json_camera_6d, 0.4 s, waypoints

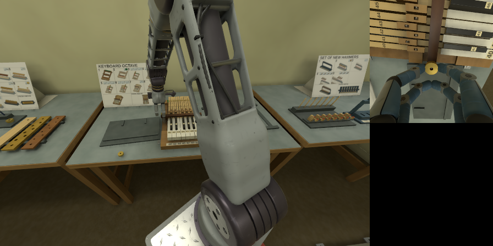R -143 -56 715, -6 75 66, 21 66 -72, 21, tips 19 -18 146, 18 19 146, -18 6 142, -18 -6 142. Base. Head -35 43. Camera 542, 0 -74 -68
{"arm": {"position": [-0.143, -0.056, 0.715], "rotation": [0.976, -0.095, 0.197, 0.210, 0.659, -0.722], "gripper": 0.021, "thumb": [0.019, -0.018, 0.146], "index": [0.018, 0.019, 0.146], "middle": [-0.018, 0.006, 0.142], "ring": [-0.018, -0.006, 0.142]}, "base": [0.000, 0.000, 0.000], "head": [-0.614, 0.742]}

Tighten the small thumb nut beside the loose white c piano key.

{"arm": {"position": [-0.140, -0.066, 0.726], "rotation": [0.784, 0.464, -0.411, -0.618, 0.529, -0.581], "gripper": 0.005, "thumb": [0.019, -0.006, 0.142], "index": [0.018, 0.003, 0.141], "middle": [-0.018, 0.003, 0.141], "ring": [-0.018, -0.004, 0.141]}, "base": [0.000, 0.000, 0.000], "head": [-0.614, 0.742]}
